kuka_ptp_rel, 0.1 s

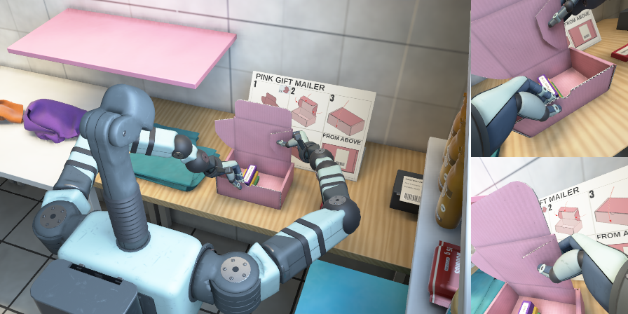R joints 92 37 68 65 -3 -16 -8, 710 -116 965, 12 92 -37, 99 -13 0, 3, tips 13 26 103, 18 41 105, 4 43 103, -10 45 101. L joints 102 21 65 95 35 20 -10, 569 -27 866, -1 -47 -88, -100 0 1, 1, tips 14 -30 104, 19 -43 106, 3 -43 105, -10 -43 102. Torso joints 670. Base. Camera -437 -436 1920, 70 29 -65, 37 -93 -3

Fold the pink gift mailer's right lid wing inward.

R: PTP_REL {A1 0.07, A2 0.14, A3 -0.02, A4 0.21, A5 0.02, A6 0.06, A7 -0.01}
R: GRIP(0.0)
R: SET_thumb({thumb_x -1.1, thumb_y -10.1, thumb_z 3.4})
R: SET_index({index_x 0.9, index_y 9.7, index_z 4.3})
R: SET_middle({middle_x -0.3, middle_y 4.3, middle_z 1.2})
L: PTP_REL {A1 0.13, A2 0.02, A3 0.05, A4 0.06, A5 0.11, A6 -0.06, A7 0.09}
L: GRIP(0.9)
L: SET_index({index_x 0.3, index_y -1.3, index_z 0.5})
L: SET_middle({middle_x -0.1, middle_y -1.1, middle_z 0.5})
L: SET_ring({ring_x -0.1, ring_y -1.4, ring_z 0.3})
